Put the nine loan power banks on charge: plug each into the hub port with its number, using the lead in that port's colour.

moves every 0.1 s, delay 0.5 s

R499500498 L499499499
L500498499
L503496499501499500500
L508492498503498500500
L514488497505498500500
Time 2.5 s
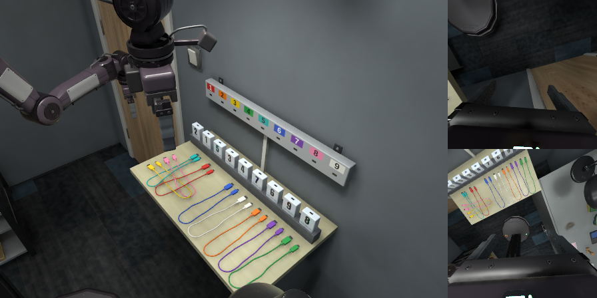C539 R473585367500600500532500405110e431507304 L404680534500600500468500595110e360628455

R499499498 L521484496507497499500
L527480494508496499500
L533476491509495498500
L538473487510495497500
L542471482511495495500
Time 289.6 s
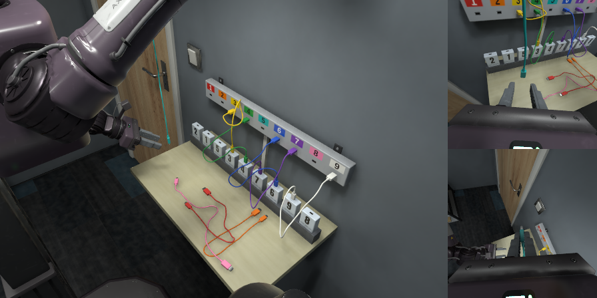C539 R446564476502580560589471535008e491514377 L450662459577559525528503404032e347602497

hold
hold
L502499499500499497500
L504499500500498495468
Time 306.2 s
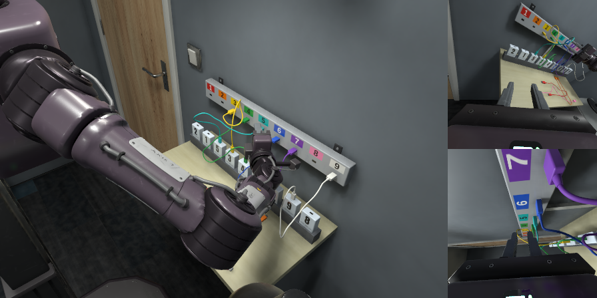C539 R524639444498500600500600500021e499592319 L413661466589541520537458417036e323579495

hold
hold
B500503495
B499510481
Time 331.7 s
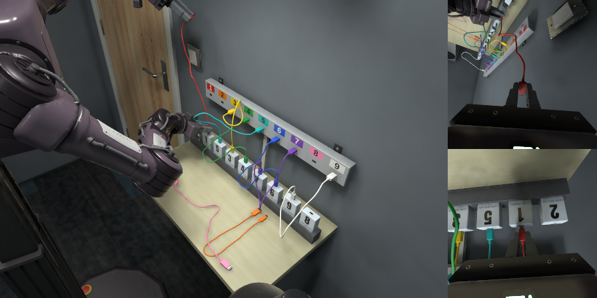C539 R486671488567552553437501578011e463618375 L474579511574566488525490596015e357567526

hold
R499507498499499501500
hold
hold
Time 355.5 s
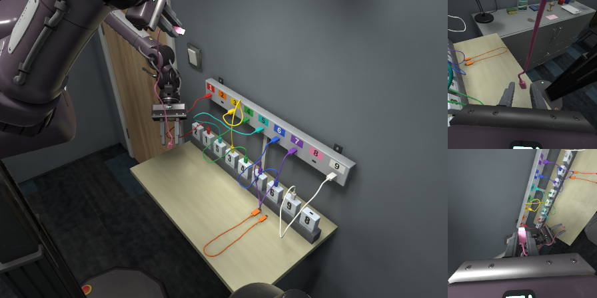C539 R472565439540575553469565431015e473509335 L457658447505566425400499493032e393569524

hold
hold
hold
L498499499
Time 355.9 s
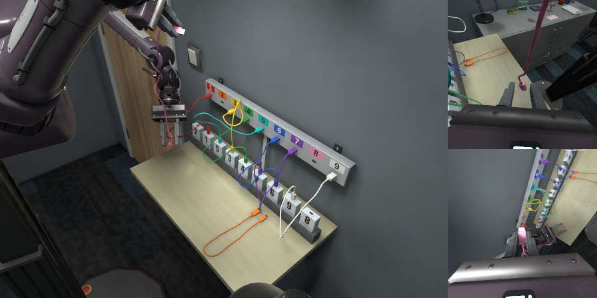C539 R472565440540575553469565431015e473509335 L457658447505566425400499492032e393569523

hold
L499500499
hold
hold
L499499499501501504500
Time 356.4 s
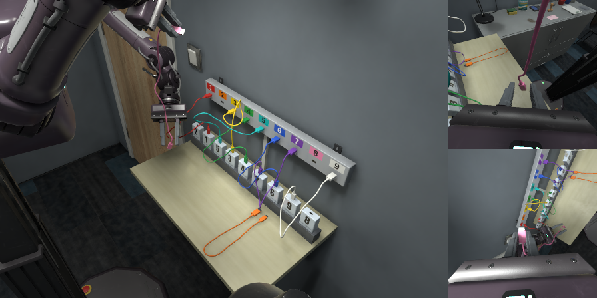C539 R472565439540575553469565431015e473509335 L457658447505566425400499492032e393569523

L499499499503502509500
L500500499505502514500
L500500500505502517500
L500499500505502515500
L499499499504501511500
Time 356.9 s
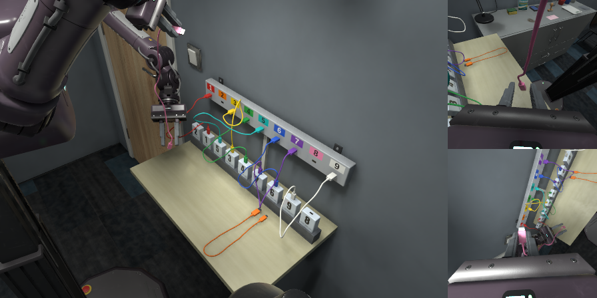C539 R472565440540575553469565431015e473509335 L457658447505566425400498492032e394569523

L498500499502500506500
hold
hold
L499499500500501500500
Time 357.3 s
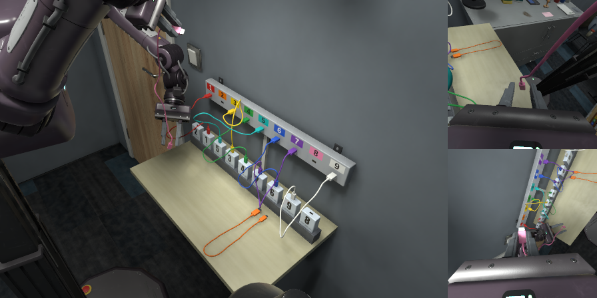C539 R472565440540575553469565431015e473509335 L457658447490569428402480495032e402567520

hold
hold
L499500496500500501500
L499500493501500502468
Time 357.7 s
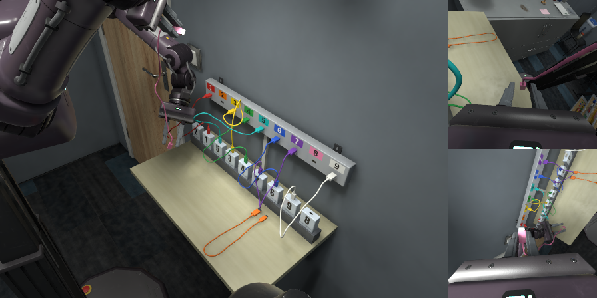C539 R472565439540575553469565431015e473509335 L457658447482570431405470494032e407566517

hold
hold
L498499499
hold
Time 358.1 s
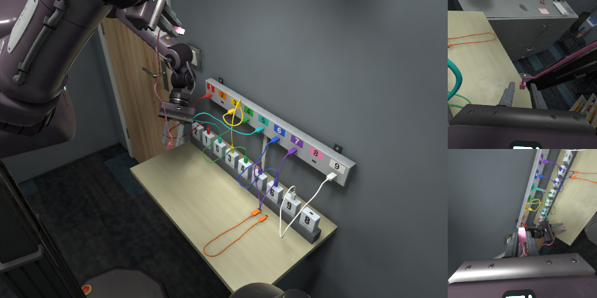C539 R472565439540575553469565431015e473509335 L457658447481570431405470495032e408566517

hold
hold
hold
L499500499501495500500
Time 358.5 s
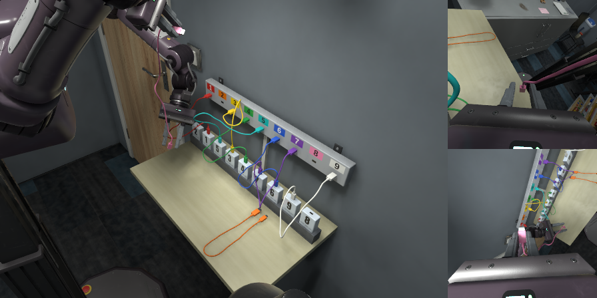C539 R472565439540575553469565431015e473509335 L457658445480570432405468495015e409567516

L499500498502490500500
L498500497503485500500
L497500496504480500500
L496501496503474499500
L497500496502471499500
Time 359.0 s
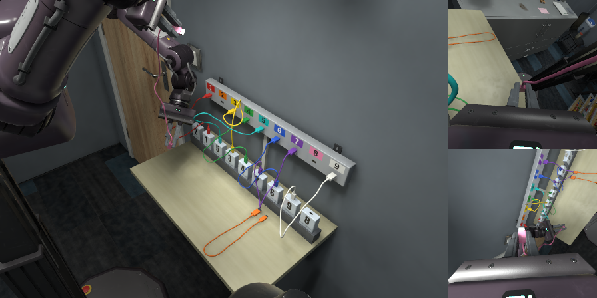C539 R472565439540575553469565431015e473509335 L457658445481570432405468494011e408567517

L498499496499470499500
L498499495497471499500e465508507
L497499495494471498500e465508505
L498499496492472498500e467509502
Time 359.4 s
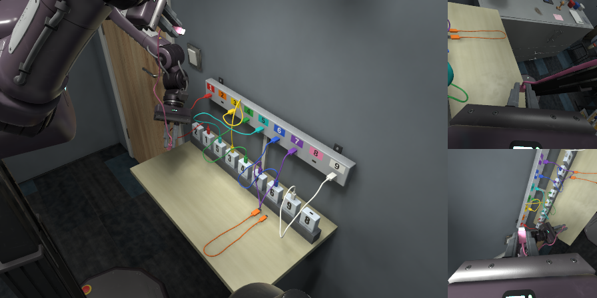C539 R472565439540575553469565431015e473509335 L457659444498574433410469468011e395570523

L497499497491475498500
L497498497491480497500
L498498497493485498500
L499499498495490499500
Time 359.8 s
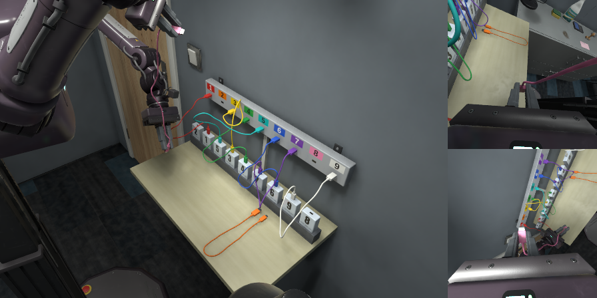C539 R472565440540575553469565431015e473509335 L456659443529572437433469433011e379574526

hold
hold
L500499498500500499500
hold
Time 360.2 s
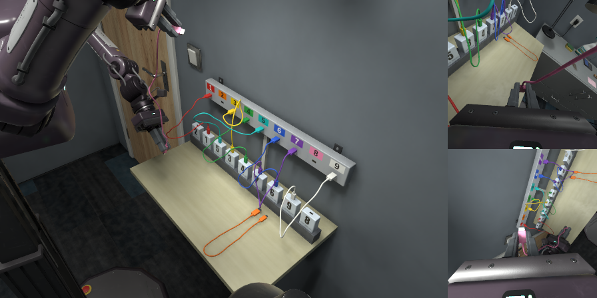C539 R472565440540575553469565431015e473509335 L455658442552563443458460418011e369578526

hold
B500499499
B503492491
B506478475
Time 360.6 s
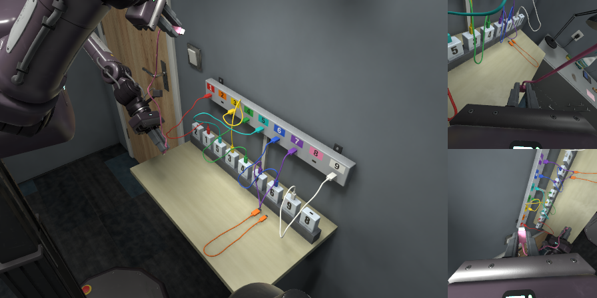C539 R472565440540575553469565431015e473509335 L455658442556561444463458417011e367579526

B510464459
L505500492 B512454448
B513450443
B513451445
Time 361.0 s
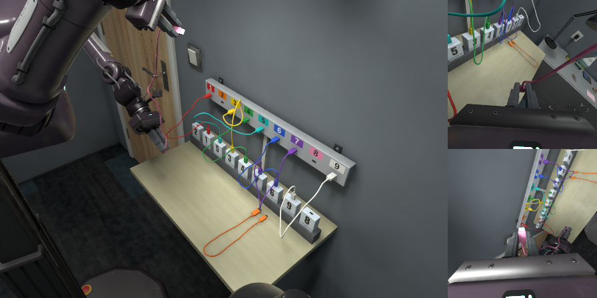C539 R472565439540575552469565431015e473509333 L455658441557560444463458417011e369579525

B511459454
B507472468
B502488485
hold
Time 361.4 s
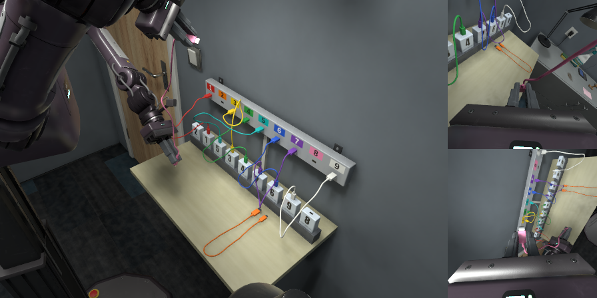C539 R489565414547575547460565435015e475510304 L472658418549560437452458423011e402579510

hold
hold
hold
hold
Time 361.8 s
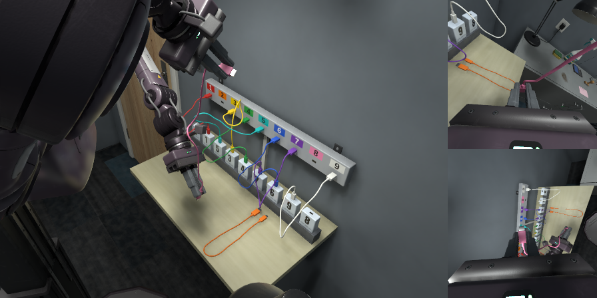C539 R502565384552575541452565441015e474508287 L485658391540561432443458429011e421578497

hold
hold
L497499502500500500500
hold
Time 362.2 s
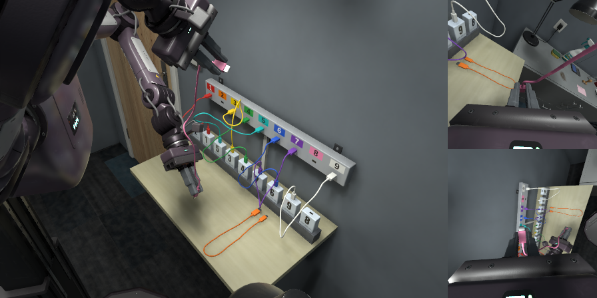C539 R499565390552575540453565440015e474509287 L483658396541560431443458430011e421579498

hold
hold
hold
R501498496504504504500
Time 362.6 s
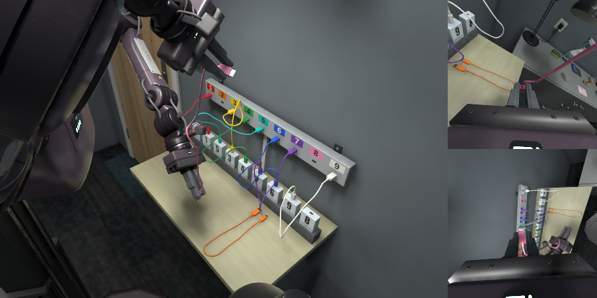C539 R501565386552575541452565441015e474509286 L484658393541561431443458429011e421579497

R503498496508510508500
R505501496511516513500
R507503496514520517500
R509504496517525521500
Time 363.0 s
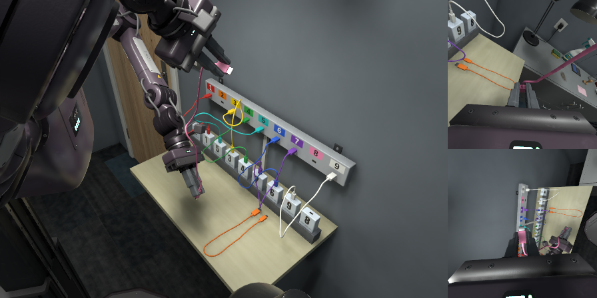C539 R500565388552575541453565441015e474509287 L484658394540560431443458429011e421579497

R511504495519528523500
R511504494518530524500
R511503494517531525500e506513494 L499499498
R511503495516531525500e505512494 L502495498501498500500
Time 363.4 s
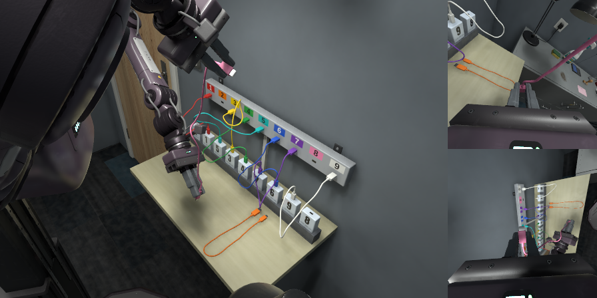C539 R502565387548577541434563459015e477513284 L484658394540560431443458429011e421579497

R510503495515531526500e506513495 L507491497503495500500
R510502495514531526500 L517493495506489501500
R511502495513531526500 L525497492509484501500
R512501494511532526500 L532500490511480500500
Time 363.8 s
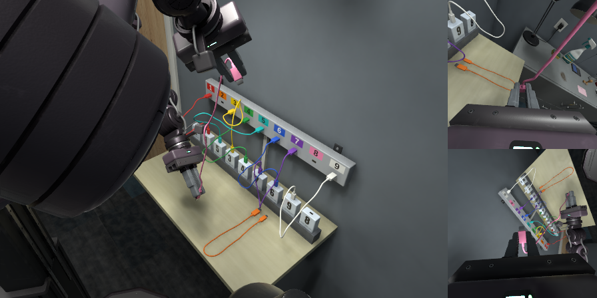C539 R508567385538581544408538509015e480520280 L484658394540560431443458429011e421579497

R513498494510533526500 L536500490511477499500
R513495495509533525500 L538498490510476498500
R515492496509533525500e502498504 L538497491509475497500
R518490497508534523500e499493505 L539495491509474497500
